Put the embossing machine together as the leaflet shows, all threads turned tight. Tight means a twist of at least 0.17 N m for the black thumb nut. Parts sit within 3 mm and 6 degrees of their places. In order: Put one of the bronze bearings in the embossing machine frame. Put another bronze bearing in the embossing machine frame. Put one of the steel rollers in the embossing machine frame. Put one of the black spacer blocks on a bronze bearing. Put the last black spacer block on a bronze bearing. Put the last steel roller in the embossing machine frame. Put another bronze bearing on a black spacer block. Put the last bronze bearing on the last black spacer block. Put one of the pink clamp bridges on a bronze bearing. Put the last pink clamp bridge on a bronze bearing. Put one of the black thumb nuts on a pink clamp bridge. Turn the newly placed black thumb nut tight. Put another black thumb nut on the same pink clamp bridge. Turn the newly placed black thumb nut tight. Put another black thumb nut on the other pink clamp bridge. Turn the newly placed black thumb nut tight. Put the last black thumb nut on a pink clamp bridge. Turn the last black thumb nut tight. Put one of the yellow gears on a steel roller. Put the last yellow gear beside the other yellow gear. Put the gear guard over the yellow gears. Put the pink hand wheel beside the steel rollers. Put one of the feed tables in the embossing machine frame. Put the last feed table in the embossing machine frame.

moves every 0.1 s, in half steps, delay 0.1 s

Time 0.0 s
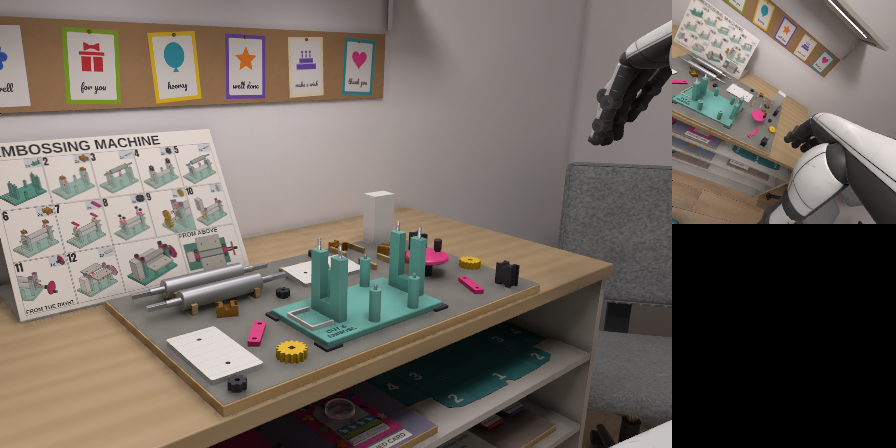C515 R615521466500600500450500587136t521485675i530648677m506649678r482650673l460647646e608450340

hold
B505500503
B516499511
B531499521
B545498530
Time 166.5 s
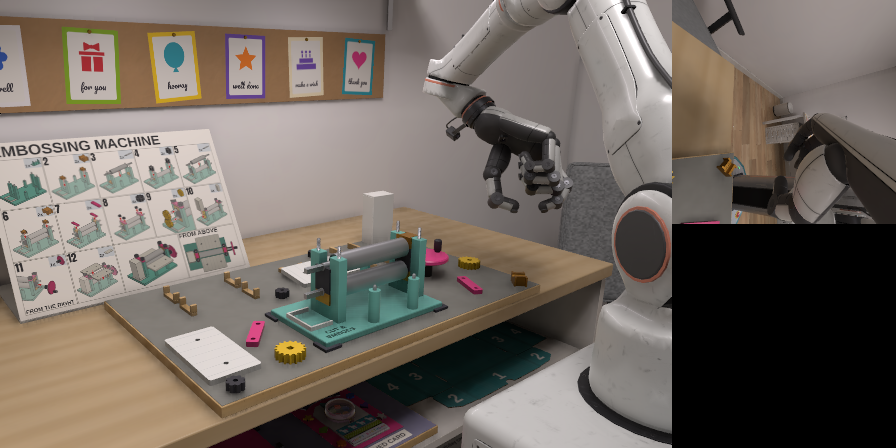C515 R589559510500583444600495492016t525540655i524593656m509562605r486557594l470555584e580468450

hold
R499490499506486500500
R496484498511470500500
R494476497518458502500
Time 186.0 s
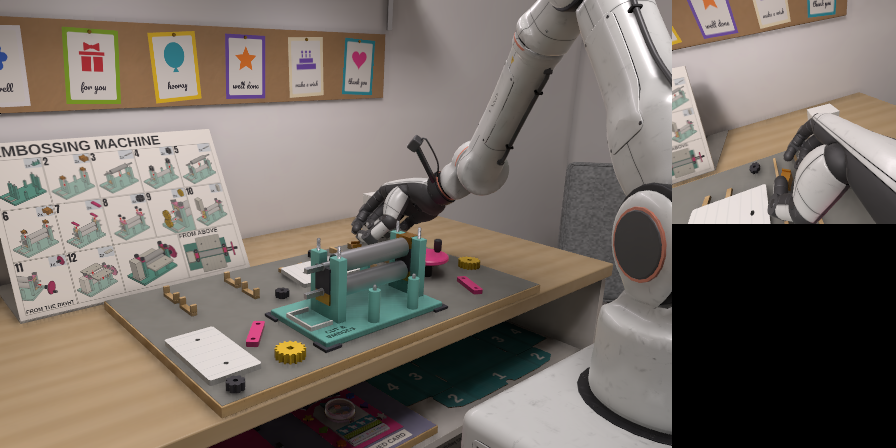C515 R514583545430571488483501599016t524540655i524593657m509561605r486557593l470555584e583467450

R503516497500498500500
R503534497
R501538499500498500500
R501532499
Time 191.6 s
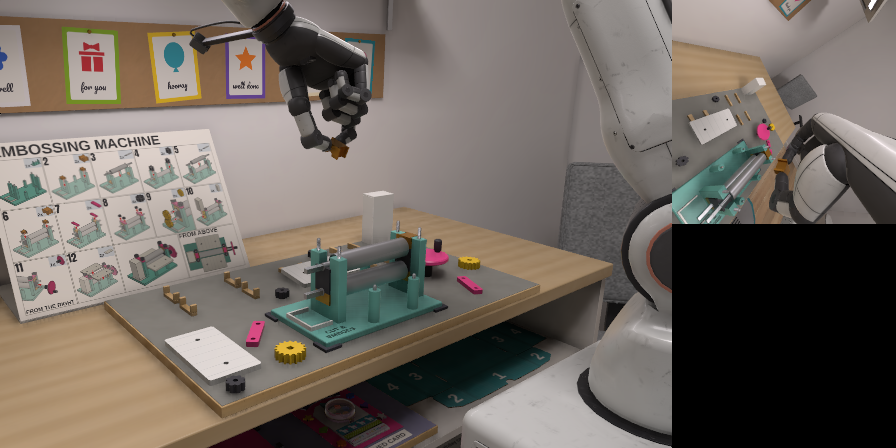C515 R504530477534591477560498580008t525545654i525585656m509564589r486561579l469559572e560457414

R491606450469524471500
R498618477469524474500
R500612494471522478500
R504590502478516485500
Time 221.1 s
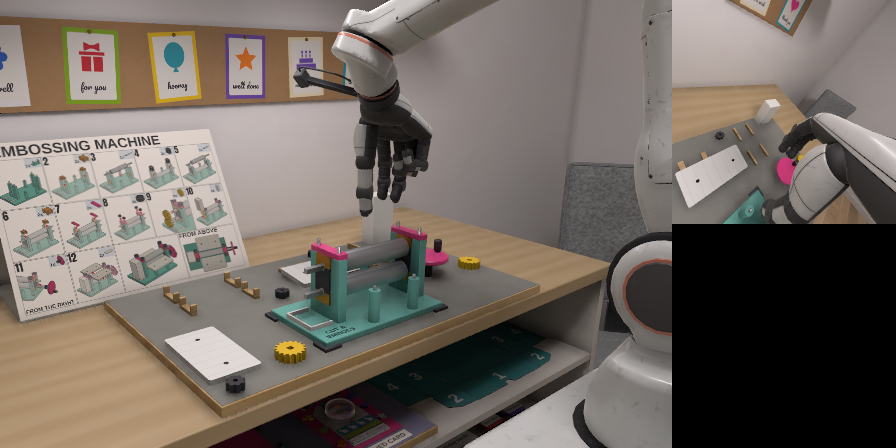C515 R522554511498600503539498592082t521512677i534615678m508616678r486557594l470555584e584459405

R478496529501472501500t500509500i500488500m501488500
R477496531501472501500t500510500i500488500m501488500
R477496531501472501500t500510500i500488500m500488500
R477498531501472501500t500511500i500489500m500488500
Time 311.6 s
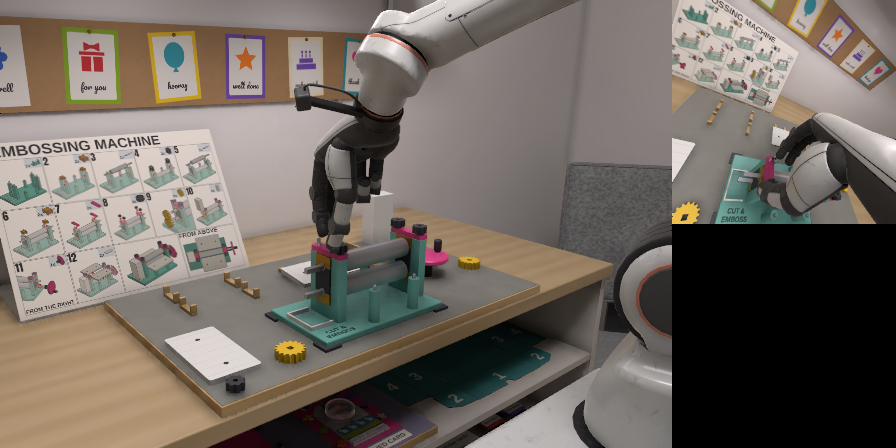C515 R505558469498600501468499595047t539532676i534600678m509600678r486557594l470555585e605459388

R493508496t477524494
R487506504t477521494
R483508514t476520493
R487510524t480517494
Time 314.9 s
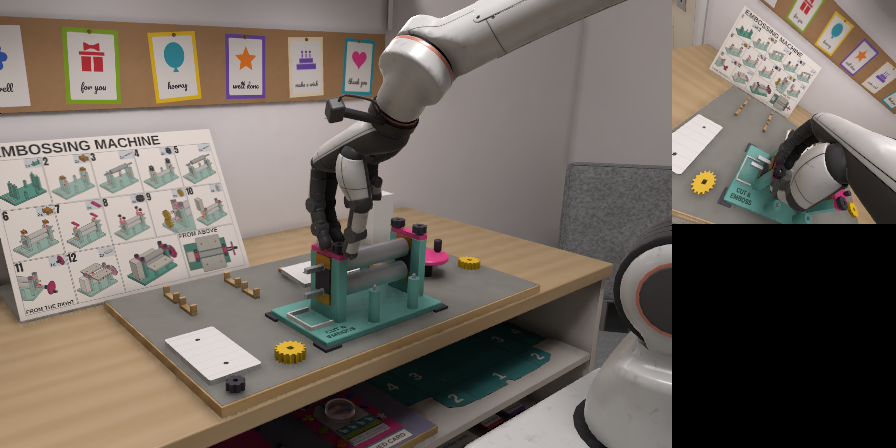C515 R507559463499600502442498581027t521542677i534591678m509591678r486557594l470556585e612461383

R501498501501478501500t500506500i500494500m500495500
R501498501t500506500
R501498501499498501500t500505500i500494500m500495500
Rt500505500i500499500m500499500
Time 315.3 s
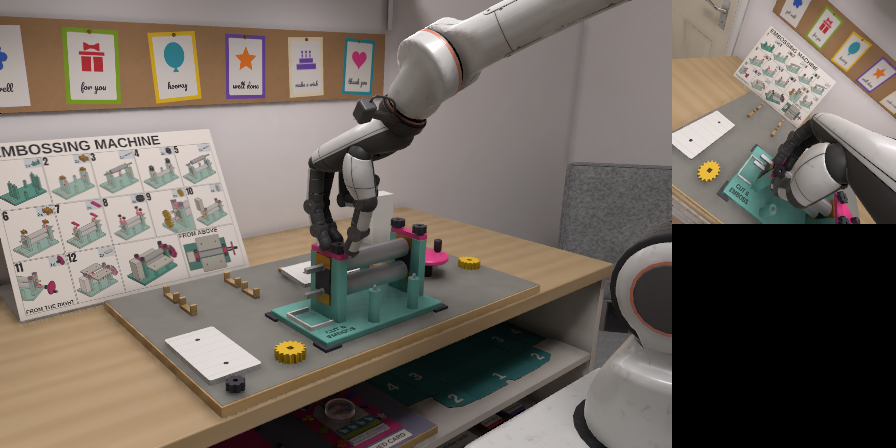C515 R507559463498600502429497570019t521547677i534587679m509587678r486557594l470556585e612462381

Rt500507498i499495499m500497499r500500499l500500499
Rt501516494i498491496m499493496r500500496l500500496
Rt502525491i498486495m499488495l501500496
Rt503525491i498486495m499488495r500500496l501501496
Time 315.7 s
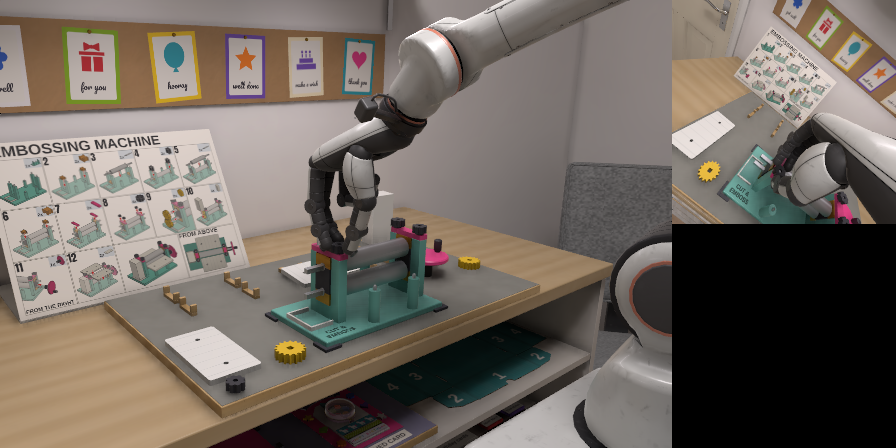C515 R507559463498600502429497570015t521549677i534585679m509586678r486557593l470556583e612461381

Rr500500496l501501496
R500498500500502500500t503523492m500491496r500500496
R500498500500512500500t502517495i498490497m500494498r500501496l501501497
R500498500500526500500r500501496l500501497
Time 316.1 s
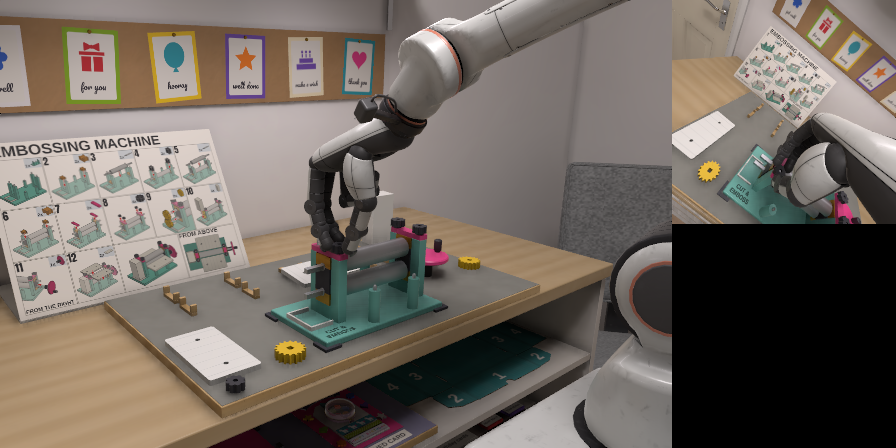C515 R507559463498600502429497571013t521550676i534584678m508584677r486557587l470557578e612461381

R500500500500534500500t503520494i497489497m500492497r500501496l500501497
R500500500500536500500t504522492i497488496m500490496r499501496l500501497
R500500500499544499500t505525491i497487495m500489495r499501497l500501497
R500500500499554499500t506525491r499502498l500501498
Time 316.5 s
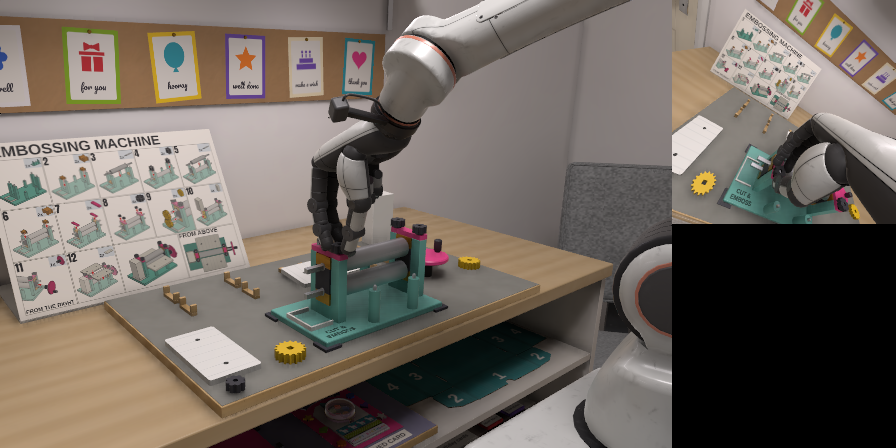C515 R507559463498600502447497585013t519550676i534584678m509585678r486558582l470558574e612461383

R500500500501560499500m499489495r500502498
R499500501501566499500l500501499
R499498501499570499500
R500498503499572499500
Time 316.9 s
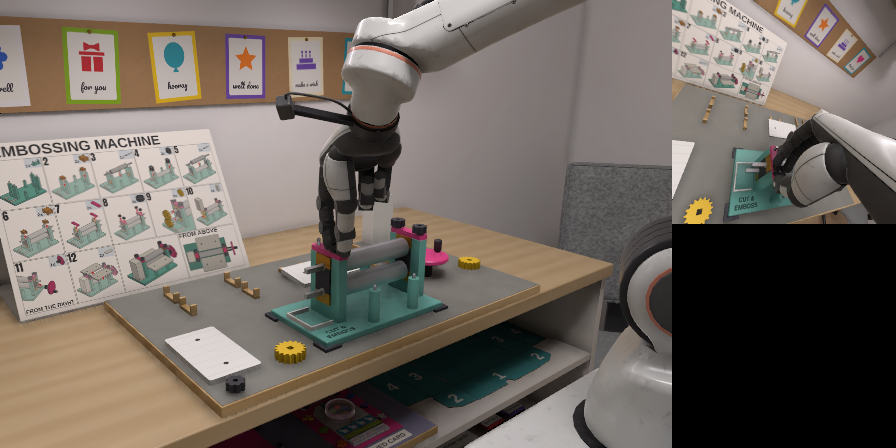C515 R506559463499600503489497599013t519550676i534583678m509585678r486560580l469559572e605459390

R501500501500556497500t509525491r499501499
R501500501500528497500
R504498502499508499500
hold
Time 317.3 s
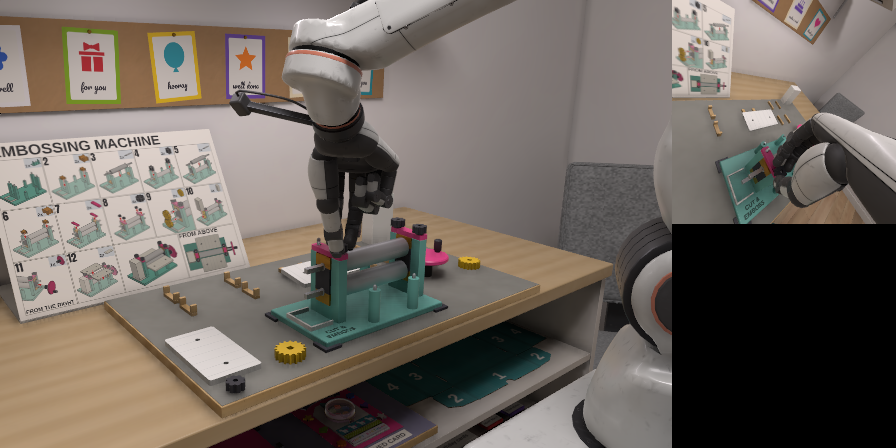C515 R506559463500600504528497596012t518550676i534582677m509586678r485561579l469560572e593458396

hold
R503498500500500500500t511525491i497489496m500487494
hold
hold
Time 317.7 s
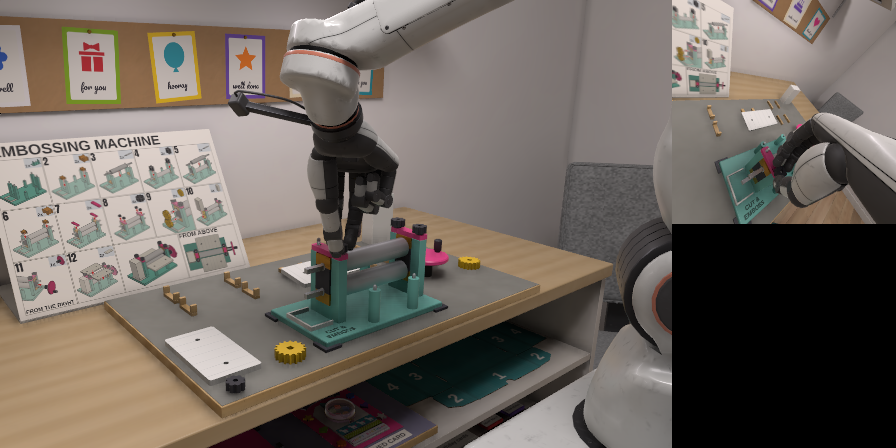C515 R506559463501600504528496596012t518551676i534582677m509586678r485561579l469560572e592458396

hold
Rt506516495i498493497m499491496
Rt501504499i500498499m500498499
Rt500499500i500501500m500501500
Rt500499500i500501500m500501500
Rt500498500i499502500m500502500
Rt501498500i500502500m500502500r501500500l499500500
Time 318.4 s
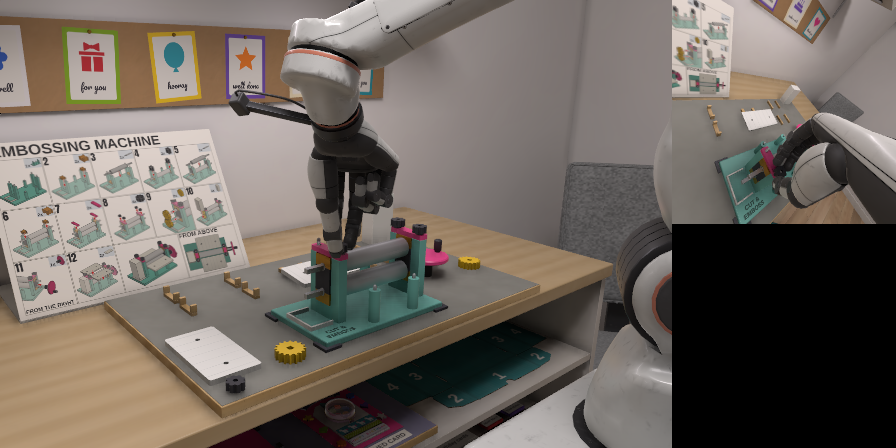C515 R506559463501600503528497596016t518548676i535584678m509588678r485561579l469560572e592458396

Rt501497500i500503500m500503500
Rm500501500
Rr500500501l501500501
Rt501499500m500499500r500496504l502498504
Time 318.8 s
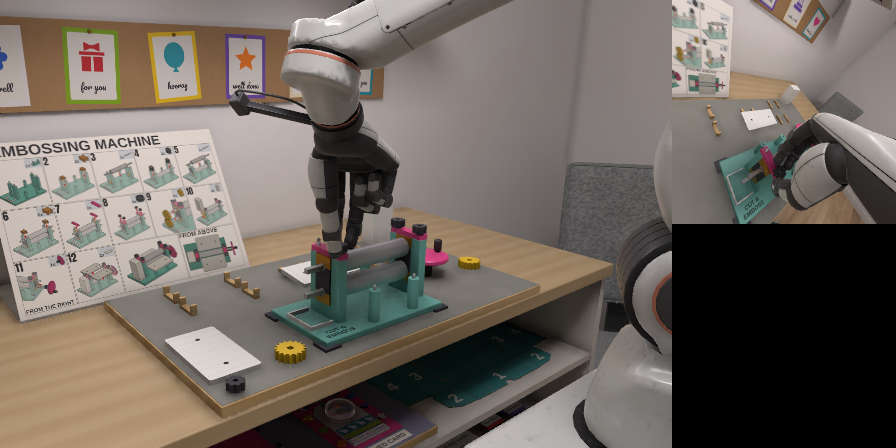C515 R506559463501600503529497596022t519545676i534587678m509590678r486561579l467560572e592458396

Ri499501500r499497509l502497508
Rt502499500r499498506l501498505
Rr500499504l501498506
Rr500500503l501499505
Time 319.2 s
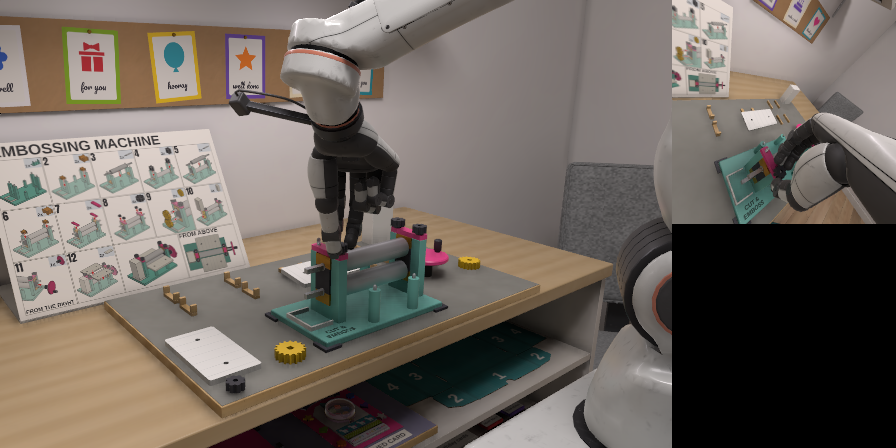C515 R506559463501600503529497596023t520544676i534588678m509589678r486557587l469557578e592458396

Rl501498504
R503492500500498500500t500498500i500502500m500501500r500500503l500500503
R503472500497492500500r500500503
R500458494497482500500r500500503
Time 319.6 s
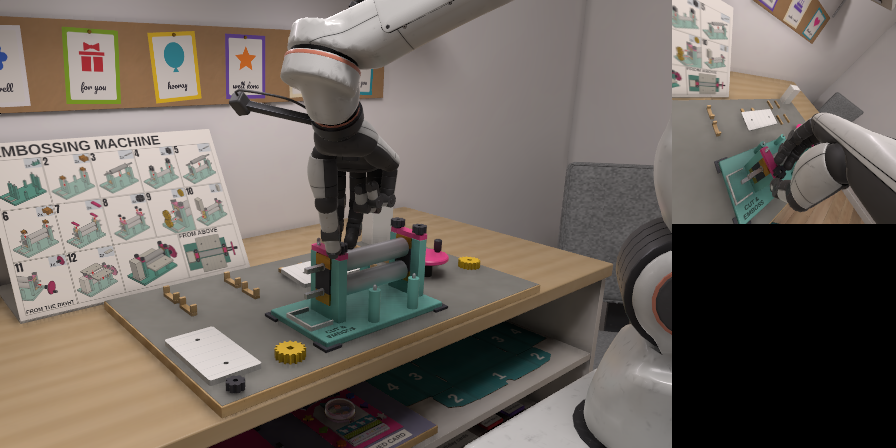C515 R506558463501600503528497596024t521544676i533589678m509590678r486557590l470555583e593458396

R486470477500464500500r500500503l501500501
R474486458501448501500
R468494450501440501500
R467496446500438500500
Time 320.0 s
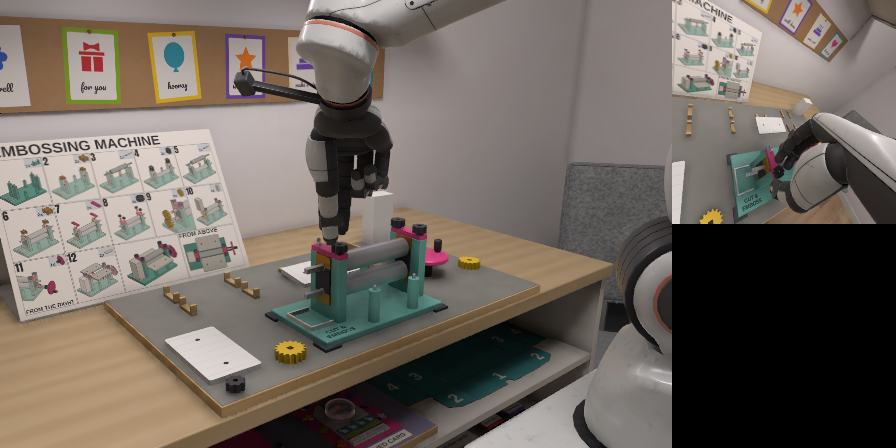C515 R503552458500600503503497600027t521542676i533590678m509590678r486557594l470556585e601459393

R466498444499438501500
R464500446499436501500
R466500447499436501500
R466500447497436503500
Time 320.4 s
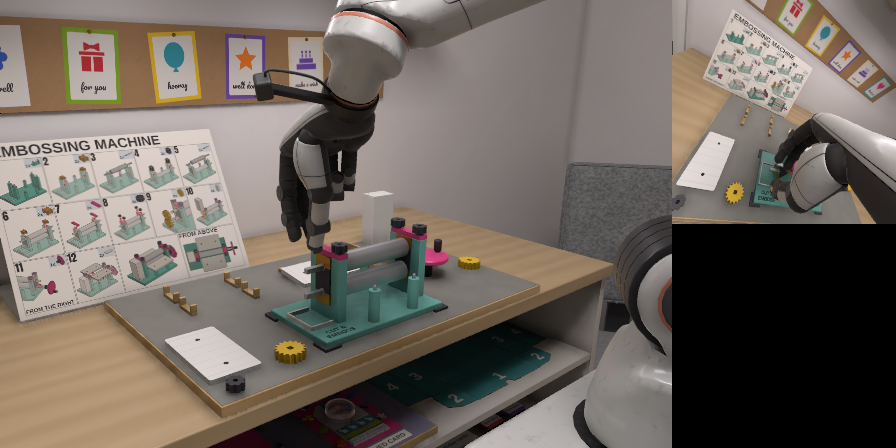C515 R495552446500600503456497590027t521542676i533590678m509590678r486557594l470556585e610460391

R467500448497440503500
R470502454497446503500
R473502460498452504500
R478504466498458504500
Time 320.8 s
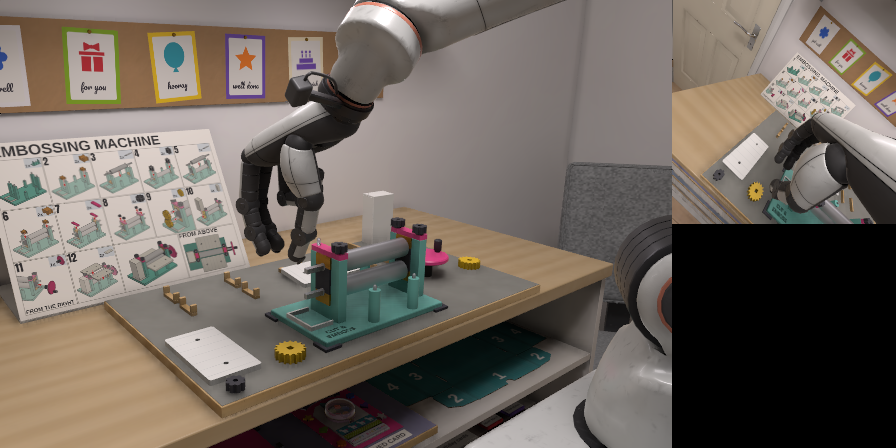C515 R487552435500600503421498561027t521542676i533590678m509590678r486557594l470556585e613461390

R479506467497460503500
R479508470496462501500
R481512471496464501500
R482514473497466503500
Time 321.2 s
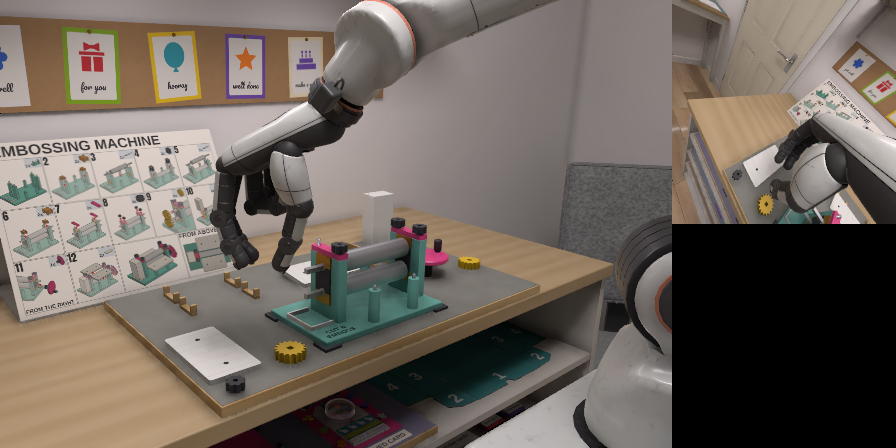C515 R482554427498600502406498534027t521542676i533590678m509590678r486557594l470556585e611460390

R485516476499466501500
R486520477497466500500
R488522479497468500500
R489526483497468503500
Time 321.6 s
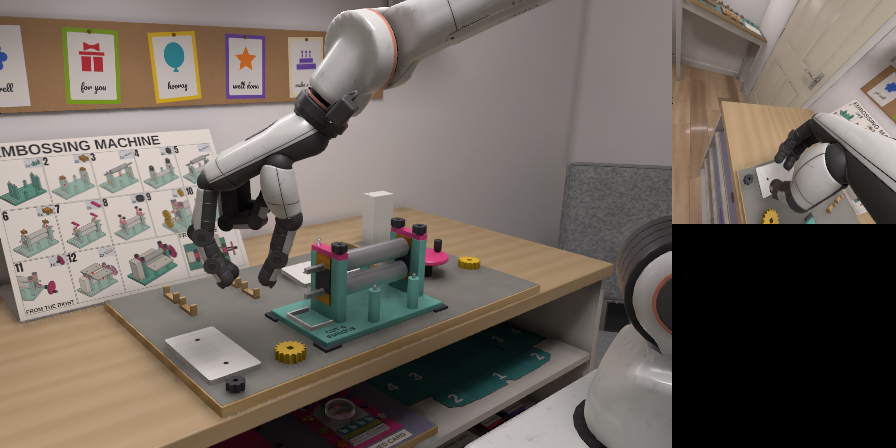C515 R479557422498600501400498508027t521542676i533590678m509590678r486557594l470556585e606459391

R492530486497466503500
R495532491497466500500
R497536497497466500500
R499540499499464501500
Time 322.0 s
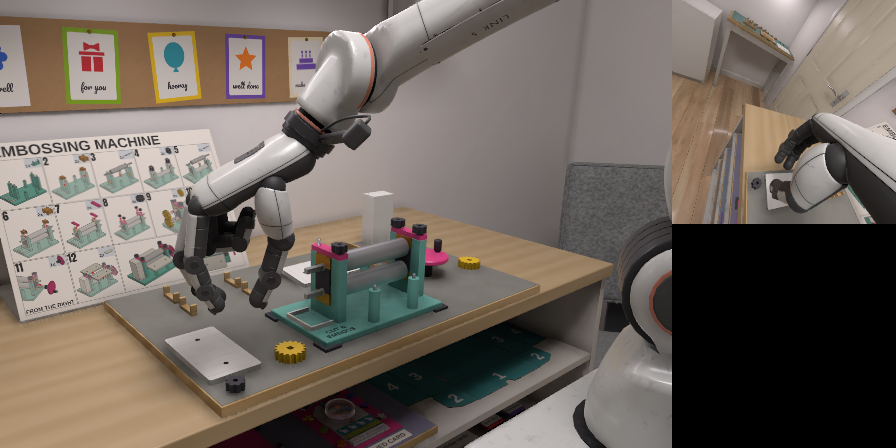C515 R476563418498600501402498483027t521542676i533590678m509590678r486557594l470556585e598459394

R501542499499460501500
R503544500497456500500
R503546503497456500500
R501548501499458501500
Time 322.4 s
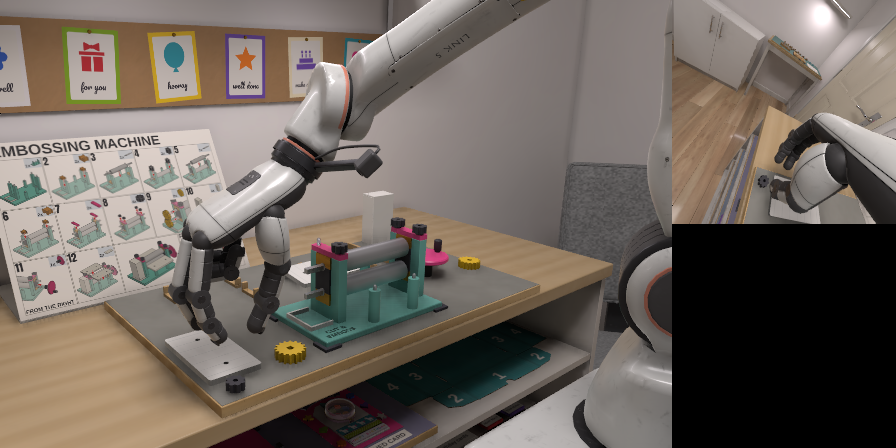C515 R476573418498600499411498453027t521542676i533590678m509590678r486557594l470556585e586459399

R501546501500468500500
R501536501500480500500
R503518500500490500500
hold
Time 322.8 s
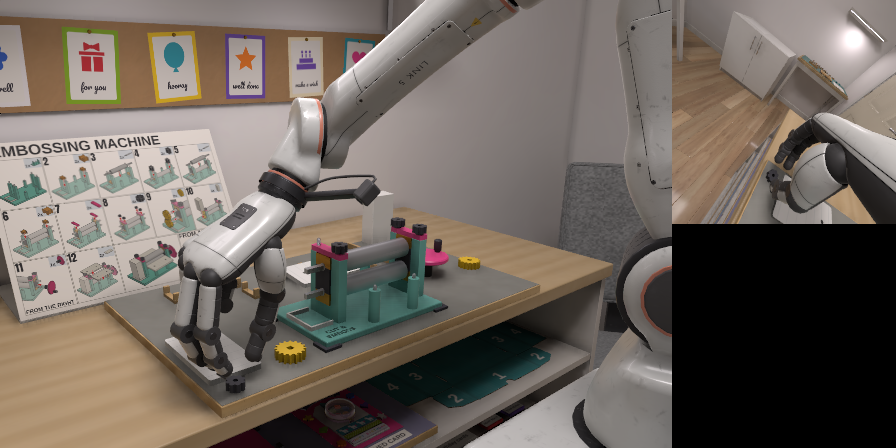C515 R476583418498600499426498433027t521542676i533590678m509590678r486557594l470556585e574461406

R503498500
hold
R503502500
R503514500
